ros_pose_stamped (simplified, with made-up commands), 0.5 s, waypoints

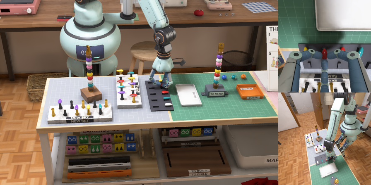R 410 337 24, -1 -1 -100, 87 -49 0, 13, tips 0 -16 133, 13 8 133, -11 7 132. Base. Camera 1926 93 965, -84 8 -54, 8 100 1
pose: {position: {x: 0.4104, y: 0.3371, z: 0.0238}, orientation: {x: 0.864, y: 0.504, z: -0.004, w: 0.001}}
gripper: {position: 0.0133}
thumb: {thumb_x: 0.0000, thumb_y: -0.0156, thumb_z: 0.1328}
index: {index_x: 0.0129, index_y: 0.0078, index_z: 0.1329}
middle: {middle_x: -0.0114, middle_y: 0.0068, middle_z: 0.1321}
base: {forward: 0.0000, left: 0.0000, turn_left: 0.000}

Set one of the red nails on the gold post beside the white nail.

pose: {position: {x: 0.4259, y: 0.3242, z: 0.0735}, orientation: {x: 0.838, y: 0.546, z: -0.003, w: 0.001}}
gripper: {position: 0.0000}
thumb: {thumb_x: 0.0000, thumb_y: -0.0126, thumb_z: 0.1308}
index: {index_x: 0.0088, index_y: 0.0048, index_z: 0.1299}
middle: {middle_x: -0.0084, middle_y: 0.0048, middle_z: 0.1301}
base: {forward: -0.0002, left: -0.0001, turn_left: 0.000}
